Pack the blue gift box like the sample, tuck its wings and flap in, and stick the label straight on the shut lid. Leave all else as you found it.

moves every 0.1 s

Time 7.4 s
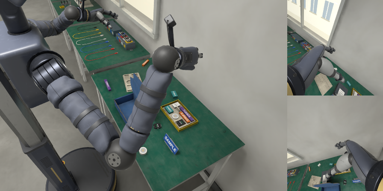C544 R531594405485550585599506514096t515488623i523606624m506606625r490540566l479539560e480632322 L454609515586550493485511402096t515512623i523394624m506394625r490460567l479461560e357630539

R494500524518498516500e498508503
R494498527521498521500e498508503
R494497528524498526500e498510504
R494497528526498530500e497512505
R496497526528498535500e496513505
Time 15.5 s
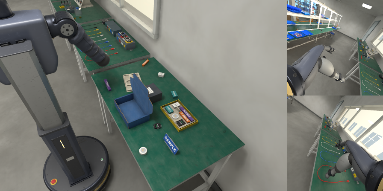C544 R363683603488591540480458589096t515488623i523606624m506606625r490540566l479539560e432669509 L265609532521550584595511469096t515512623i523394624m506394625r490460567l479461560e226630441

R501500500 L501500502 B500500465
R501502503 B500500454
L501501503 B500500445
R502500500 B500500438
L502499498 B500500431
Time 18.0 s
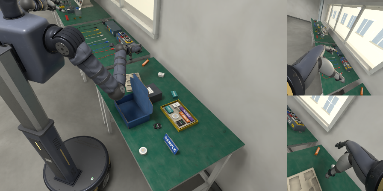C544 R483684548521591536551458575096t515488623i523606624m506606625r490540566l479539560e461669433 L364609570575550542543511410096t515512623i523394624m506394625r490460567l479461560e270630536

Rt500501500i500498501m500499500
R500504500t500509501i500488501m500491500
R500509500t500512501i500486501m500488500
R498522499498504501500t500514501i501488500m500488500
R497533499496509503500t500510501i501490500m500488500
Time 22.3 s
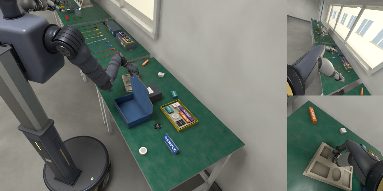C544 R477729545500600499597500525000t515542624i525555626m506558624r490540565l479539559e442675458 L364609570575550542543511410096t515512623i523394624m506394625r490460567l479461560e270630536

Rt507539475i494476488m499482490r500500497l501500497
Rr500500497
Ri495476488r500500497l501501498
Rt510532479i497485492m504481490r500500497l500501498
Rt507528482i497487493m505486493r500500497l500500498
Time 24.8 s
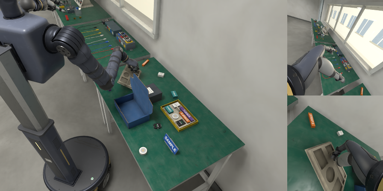C544 R477719545498600499597503525000t513550620i523547623m506562626r490543556l478542551e444674458 L364609570575550542543511410096t515512623i523394624m506394625r490460567l479461560e270630536

hold
hold
R499498500500498500500
R497497501500495499500
R494498502499489496500
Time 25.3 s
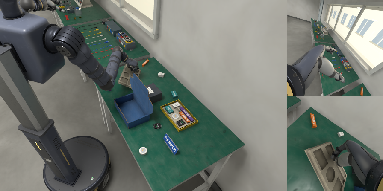C544 R476719545499600499595501530000t513550620i523547623m506562626r490543556l478542551e444674458 L364609570575550542543511410096t515512623i523394624m506394625r490460567l479461560e270630536

R490500503499482493500
R487503505499475491500
R484506506499471489500e514499481
R483508506499469488500
R483508506499468488500t505511495i498495498m499486493
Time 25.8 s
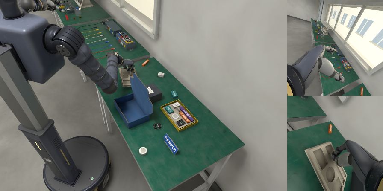C544 R469721548519598501568486572000t513550620i523547623m506562626r490543556l478542551e450674450 L364609570575550542543511410096t515512623i523394624m506394625r490460567l479461560e270630536

R483509505499468489500t505515492i498493497m499484492
R484508505499469489500t505519489i497491495m499482490
R486508504499472490500t506523486i497489494m500480489
R489508503499477492500t507526483i497488493m500478488
R493510502500486496500t508529480i497486492m498476486
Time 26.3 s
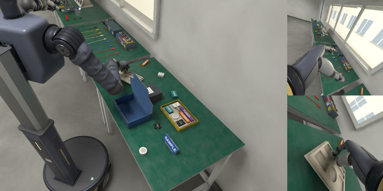C544 R462726551534593512522480595000t513552620i522545622m507563626r490543556l478542551e458671444 L364609570575550542543511410096t515512623i523394624m506394625r490460567l479461560e270630536

R496510501500493498500t507528481m496474485
R499511500t506522487i497491495m499478488r500500499
R500510500t505515492i498495497m499481490r500501498l500501499
R500507500t504508497i499499500m501486494
Rt503506498i499499500m501490496r500500499
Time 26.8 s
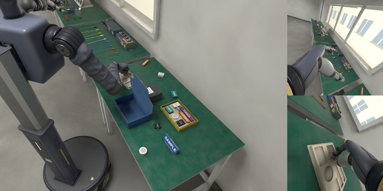C544 R461730551534593513519480596000t513551620i522546623m505562626r490544555l478543550e457672444 L364609570575550542543511410096t515512623i523394624m506394625r490460567l479461560e270630536

R500501500t501502499i500498499m499496498r500499501l500499501
Rt500500499i500499499m499500500
Rt500498499i501501499m499501499
Rt501497500i501503499m499502499
Rt501496501i501504500m499503499
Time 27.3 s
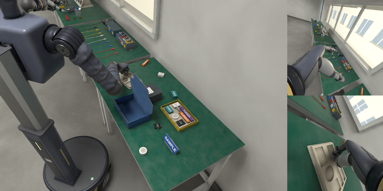C544 R461731551534593513519480596000t512550619i523547621m503565626r490543556l477542551e457672444 L364609570575550542543511410096t515512623i523394624m506394625r490460567l479461560e270630536

Rt502485504i502513503m501507500r500500503l501499504
Rt502482505i502514504m503507500r500499504l501499503
Rt503483504i500513503m503503500r500498507l501498506
Rt501491502i499507501m502497500r500499504l500500503
Rt501495501i499504501m501494500r500500503l500500503
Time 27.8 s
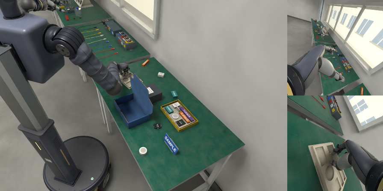C544 R461731551534593513519480596020t515531624i524562625m506570626r490541562l478540556e457672444 L364609570575550542543511410096t515512623i523394624m506394625r490460567l479461560e270630536

Ri500503501m500494500r500500502l500500502
Rm500494499
Rt500499500i499502500m500494499r500500502
Rr500499502l501500501
Rm500498499
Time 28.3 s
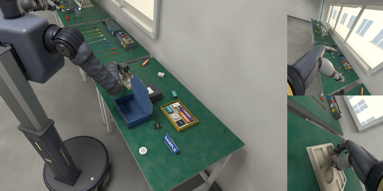C544 R461731551534593513519480596020t515529624i523565625m506563625r490541565l478540559e457672444 L364609570575550542543511410096t515512623i523394624m506394625r490460567l479461560e270630536

R500499500m500501500
R500494500i501499500m500502500l500499501
R500488500
R500485500500501501500e507496500
R501486500500504503500e506496502
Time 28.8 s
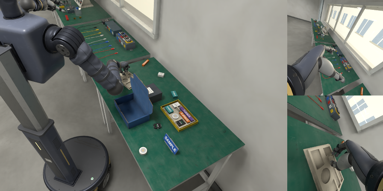C544 R461727551533593513519480596020t515529624i524564625m506565625r490540566l478539560e458671444 L364609570575550542543511410096t515512623i523394624m506394625r490460567l479461560e270630536

R504489502499512509500
R507492503498520515500
R508493503498524518500
R507494502498525518500
R506494502498522515500
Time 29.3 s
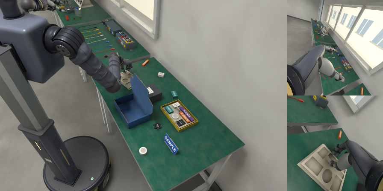C544 R464722552511599502555492583020t515529624i524564625m506565625r490540566l478539560e455672449 L364609570575550542543511410096t515512623i523394624m506394625r490460567l479461560e270630536

R505496501498516511500
R503498501499509506500
hold
hold
hold
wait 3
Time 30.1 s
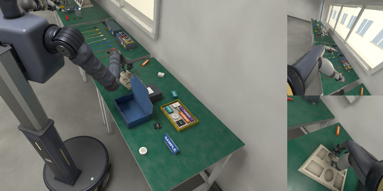C544 R465721552500600500567500574020t515529624i524564625m506565625r490540566l478539560e452672453 L364609570575550542543511410096t515512623i523394624m506394625r490460567l479461560e270630536

R500503498500503500500
R500508497500506501500
R500513497500507501500
R500516498500506500500
R500514498500504500500
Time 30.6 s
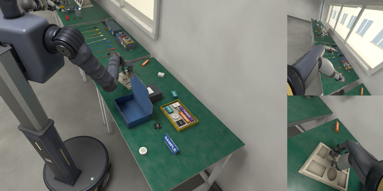C544 R465727551500600500574501567020t515529624i524564625m506565625r490540566l478539560e449674453 L364609570575550542543511410096t515512623i523394624m506394625r490460567l479461560e270630536

R500510499
R500505500
hold
hold
Rt500504500i500496500m500496500
Ri500495500m500495500
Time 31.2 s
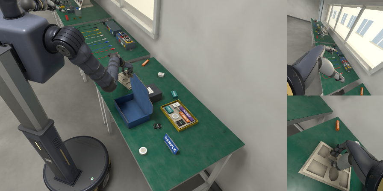C544 R465729551499600500575501567017t515531624i524562626m506563625r490540566l478539560e448674453 L364609570575550542543511410096t515512623i523394624m506394625r490460567l479461560e270630536

Rt500504500i500495500m500495500
Rt500504500i500494500m500495500
Rt500504500i500494500m500495500
Rt500504500i500494500m500495500
Rt500504500i499494500m500495500
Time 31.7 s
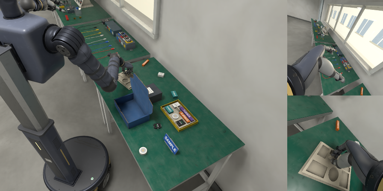C544 R465729551499600500575501567004t515536624i524555626m506556625r490540566l478539560e448674453 L364609570575550542543511410096t515512623i523394624m506394625r490460567l479461560e270630536

Rt500504500i499497500m500495500
Rt501509497i498495498m500497498
Rt503526488i497488493m499490493r500500497l501501498
Rt506539477i495480489m498483488
Rt506541475i495478488m498481488r500500497l501500497
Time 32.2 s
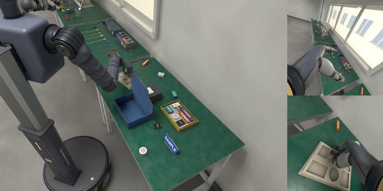C544 R465729551499600500575501567000t515539623i524553625m507553624r490540563l479540558e448674453 L364609570575550542543511410096t515512623i523394624m506394625r490460567l479461560e270630536

Ri494478489m498480488r500500497l500500497
Rr500500497
Rt506539476r500500497l500500498
Rr500500497l501501498
hold
Rr500501497l500501498
hold
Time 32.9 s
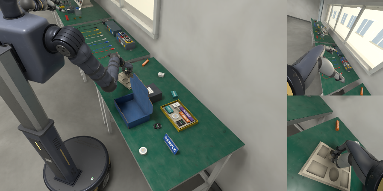C544 R465729551500600500575500567000t515540623i524553625m507553625r490541558l479541553e448674453 L364609570575550542543511410096t515512623i523394624m506394625r490460567l479461560e270630536

hold
R500498500r499501499l500501499
R500495500499500501500
R500489500
R501484500499500501500r500502499l500500499
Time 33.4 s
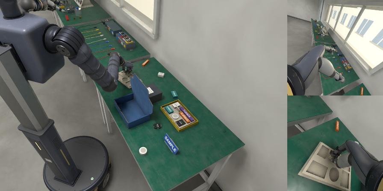C544 R465727551499600499575502567000t515540623i524553625m507553625r490542556l478542552e449674454 L364609570575550542543511410096t515512623i523394624m506394625r490460567l479461560e270630536

R501482500
R500482500
R500487500
R500492500
R500496500
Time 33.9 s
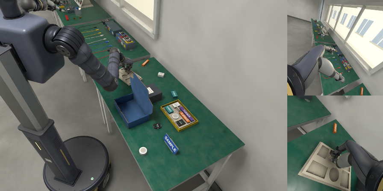C544 R465719551498600498575502567000t515540623i524553625m507553625r490543556l478542551e450673454 L364609570575550542543511410096t515512623i523394624m506394625r490460567l479461560e270630536

Re504498501
hold
hold
hold
R500497500
R500492500
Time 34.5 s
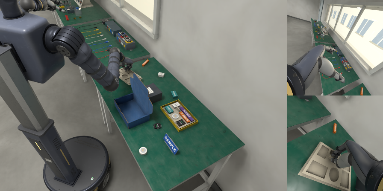C544 R465719551498600498575503566000t515540623i524553625m507553625r490543556l478542551e451673454 L364609570575550542543511410096t515512623i523394624m506394625r490460567l479461560e270630536

R500484500500499500500
R499476500500495500500
R496473499500486500500
R495474498500478500500
R494480498500473500500
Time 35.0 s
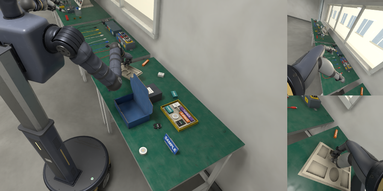C544 R464708551498600498565502576000t515540623i524553625m507553625r490543556l478542551e457670452 L364609570575550542543511410096t515512623i523394624m506394625r490460567l479461560e270630536

R494486499501472500500
R494491499501472500500
R495493499501473500500
R495495499501473500500
R495496499501472500500
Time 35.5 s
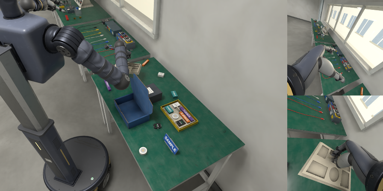C544 R460702550500600499514501599000t515540623i524553625m507553625r490543556l478542551e468664447 L364609570575550542543511410096t515512623i523394624m506394625r490460567l479461560e270630536

R495498498501472500500
R495499498501473501500
R495500499501473501500
R495500499501472500500
R495500499501472500500
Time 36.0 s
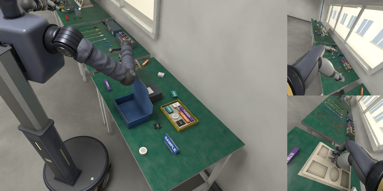C544 R458702549500600501463499593000t515540623i524553625m507553625r490543556l478542551e476656449 L364609570575550542543511410096t515512623i523394624m506394625r490460567l479461560e270630536

R494501498501472501500
R494502498501472501500
R494503499501472501500
R495504499501472501500
R494507499500472501500
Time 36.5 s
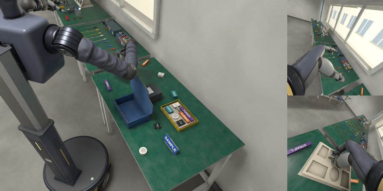C544 R455703549498600502426497567000t515540623i524553625m507553625r490543556l478542551e476653457 L364609570575550542543511410096t515512623i523394624m506394625r490460567l479461560e270630536

R494510499500473501500
R494514499501473501500
R495524498501474500500
R496532499500478500500
R497533499500487500500
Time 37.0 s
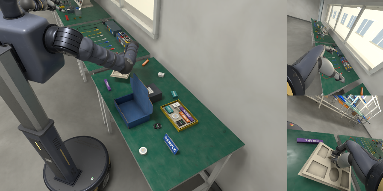C544 R452712548495600501403495524000t515540623i524553625m507553625r490543556l478542551e470653470 L364609570575550542543511410096t515512623i523394624m506394625r490460567l479461560e270630536

R498529500500495500500
R500520499
R501510499
hold
hold
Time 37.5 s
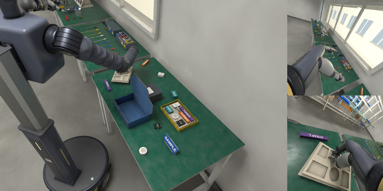C544 R451723548495600500401495516000t515540623i524553625m507553625r490543556l478542551e466654474 L364609570575550542543511410096t515512623i523394624m506394625r490460567l479461560e270630536

hold
hold
R500500500
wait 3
R500500500501500500500
R500501501
R501506500
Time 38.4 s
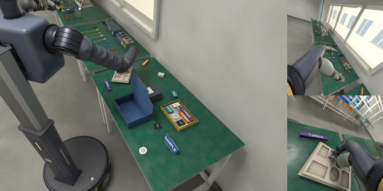C544 R451723548495600501401495516000t515540623i524553625m507553625r490543556l478542551e466655473 L364609570575550542543511410096t515512623i523394624m506394625r490460567l479461560e270630536

R501511500
R500513499
R500512500
R500508500
hold
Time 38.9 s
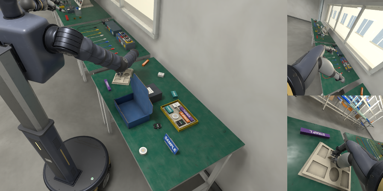C544 R452729548495600501401495516000t515540623i524553625m507553625r490543556l478542551e463655476 L364609570575550542543511410096t515512623i523394624m506394625r490460567l479461560e270630536

R500500500
R500500500t504530485i495483492m498484491
Rt501511496i498494498m499494497
Rt500499500i499501500m500501500
Rt499499500i498503500m500502500
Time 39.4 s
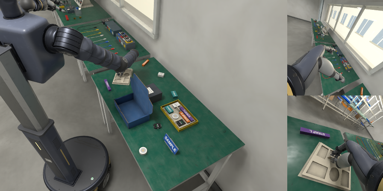C544 R452729548495600501401495516001t515538624i525553626m507554625r490543556l478542551e463655476 L364609570575550542543511410096t515512623i523394624m506394625r490460567l479461560e270630536

Rt500498500i499504500m500503500
Rt500497500i500504500m500504500
Rt500493500i499508500m500507500r500498504l500499504
Rt500495500i500506500m500505500r500499503l500499503
Rr500498507l501498506
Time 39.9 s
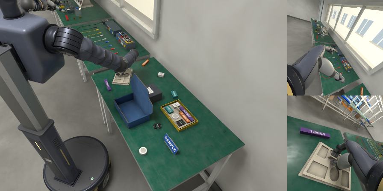C544 R452729548495600501401495516015t515532624i524561625m507562625r490542559l478541553e463655476 L364609570575550542543511410096t515512623i523394624m506394625r490460567l479461560e270630536

Ri500501500r500499504l501499503
Rr500500504l500500503
Rr500500502l500500502
Rr500500502
Rr500500502
Rr500500502l501500501
Rr500499501
Rr500499501
R500499500l500500501
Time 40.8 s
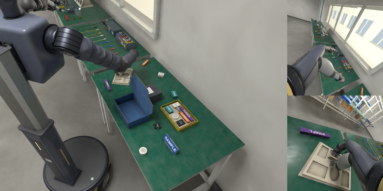C544 R452729548495600501401495516016t515531624i524562626m507562625r490540566l479539559e463655476 L364609570575550542543511410096t515512623i523394624m506394625r490460567l479461560e270630536

R500496500
R500491500t500495500i500505500m500505500
R500479500t500487500i500513500m500514500
R502467499501501501500t500483500i500517500m500517500
R514457495502504500500
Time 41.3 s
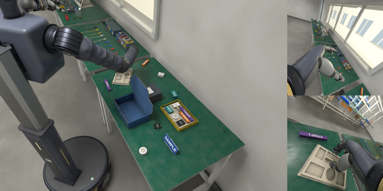C544 R452720548495600502402495517039t515520624i524574626m507574625r490540566l479539560e467654472 L364609570575550542543511410096t515512623i523394624m506394625r490460567l479461560e270630536

R528454490503507499500e530487472
R543461484505510497500
R553473478507512496500
R559482473509513495500
R559486470510514494500
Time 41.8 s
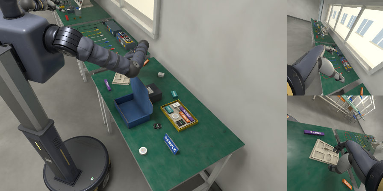C544 R475702539502599513406498534052t515513624i524580626m507580625r490540566l479539560e482648452 L364609570575550542543511410096t515512623i523394624m506394625r490460567l479461560e270630536

R557490466511515492500
R554492463510515491500
R551495458509515491500
R548497455508515492500e510471445
R541499454505515494500e507468451
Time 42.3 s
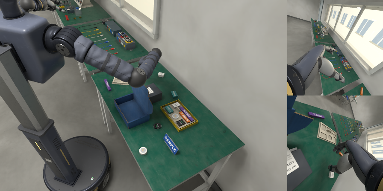C544 R505698519523593527419502559052t515513624i524580626m507580625r490540566l479539560e490637422 L364609570575550542543511410096t515512623i523394624m506394625r490460567l479461560e270630536

R535499454503515496500e506463459
R528501455500514498500e503464465
R523501456499513500500e496481469
R520501454498512502500e487497467
R518502446496514505500e482502465
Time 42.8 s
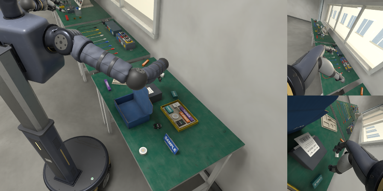C544 R520698495531592522437503577052t515513624i524580626m507580625r490540566l479539560e489625402 L364609570575550542543511410096t515512623i523394624m506394625r490460567l479461560e270630536

R516502438494516508500
R512504434494516510500
R508506433494516511500e473512469
R502509433494515513500e468520472
R497512433495515513500e468521476
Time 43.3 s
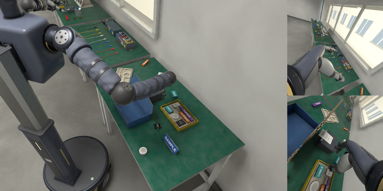C544 R526700461517598506461501592052t515513624i524580626m507580625r490540566l479539560e476630385 L364609570575550542543511410096t515512623i523394624m506394625r490460567l479461560e270630536

R493516434496514512500e465523479
R490521436497513511500
R489532446498512508500
R490541458499510506500
R493544476499506503500
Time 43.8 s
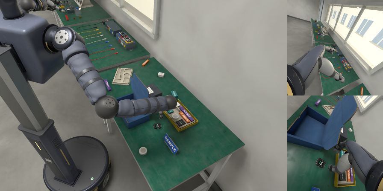C544 R521714430501600500483500599052t515513624i524580626m507580625r490540566l479539560e461640377 L364609570575550542543511410096t515512623i523394624m506394625r490460567l479461560e270630536

R497540492
R500528500
R500515501
R500505500
R499501499500500500500
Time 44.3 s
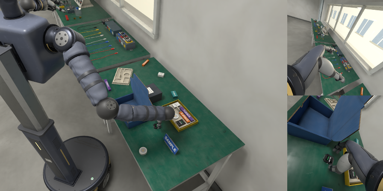C544 R520727428500600499485501599052t515513624i524580626m507580625r490540566l479539560e460646382 L364609570575551542543511410096t515512623i523394624m506394625r490460567l479461560e270630536

hold
hold
hold
R500504500
R499509500
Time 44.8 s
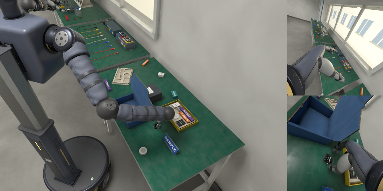C544 R520727428500600500485500599052t515513624i524580626m507580625r490540566l479539560e460646382 L364609570575550542543511410096t515512623i523394624m506394625r490460567l479461560e270630536

R499514500
R499517500
R500515500
R500511500
R500506500
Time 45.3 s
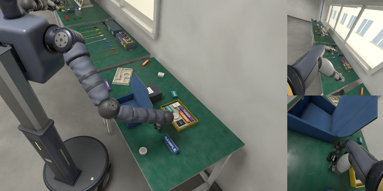C544 R520734428500600500485500599052t515513624i524580626m507580625r490540566l479539560e460650386 L364609570575550542543511410096t515512623i523394624m506394625r490460567l479461560e270630536

R499502500
hold
Rt500505500i500496500m500496500
Rt500506500i500495500m500495500
Ri500495500
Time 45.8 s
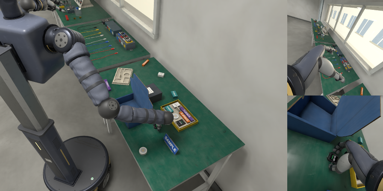C544 R519735428500600500485500599048t515515624i524579626m507578625r490540566l479539560e460650386 L364609570575550542543511410096t515512623i523394624m506394625r490460567l479461560e270630536

Rt500504500i500495500m500495500
Rt500503500i500494500m500495500
Rt500503500i500494500m500495500
Rt500503500i500494500m500495500
Rt500498500i500494500m500501500
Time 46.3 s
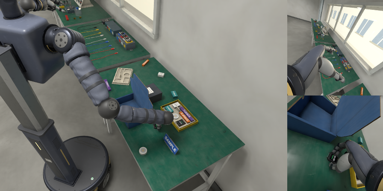C544 R519735428500600500485500599037t515519624i524572626m507571625r490540566l479539560e460650386 L364609570575550542543511410096t515512623i523394624m506394625r490460567l479461560e270630536

Ri499496500
Rt500506499i499497499m499497499r500500499l500500499
Rt501513498i499495498m499493498r500500497l500500497
Rt501517497i499493498m500492498l501500497
Rr500500497
